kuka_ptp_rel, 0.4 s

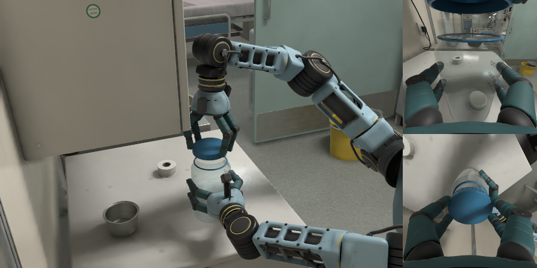R joints -34 143 50 63 -49 102 63, 517 -307 197, 9 9 -99, -70 72 0, 65, tips 20 -39 131, 19 42 131, -19 42 131, -19 -40 131. L joints 105 -14 -124 51 -127 -37 -23, 517 -303 86, 0 -100 -7, -100 0 0, 89, tips 19 53 132, 19 -52 132, -19 -52 132, -19 53 132. Torso joints 485. Camera 780 525 675, -25 -85 -46, -95 30 -4

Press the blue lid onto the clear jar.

R: PTP_REL {A1 0.04, A2 -1.03, A3 -0.49, A4 1.96, A5 -0.29, A6 -1.27, A7 0.43}
R: GRIP(49.9)
R: SET_middle({middle_x 0.0, middle_y 0.0, middle_z 1.0})
L: GRIP(74.4)
